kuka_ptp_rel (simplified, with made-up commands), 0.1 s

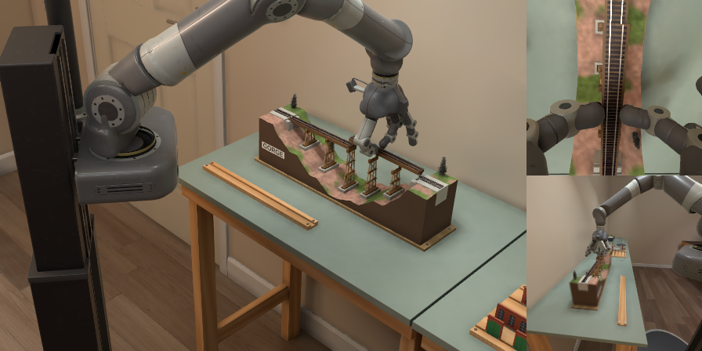R joints 21 48 46 93 -56 63 -15, 645 128 162, 2 4 -100, 80 59 4, 14, tips 0 -22 158, 30 94 176, 0 16 160, -30 95 176. Torso joints 884. Base. Camera 170 -1390 1048, 11 84 -52, 99 -12 1

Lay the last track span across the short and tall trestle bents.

PTP_REL {A1 0.10, A2 0.54, A3 0.01, A4 -0.37, A5 0.24, A6 0.16, A7 -0.49}
GRIP(0.0)
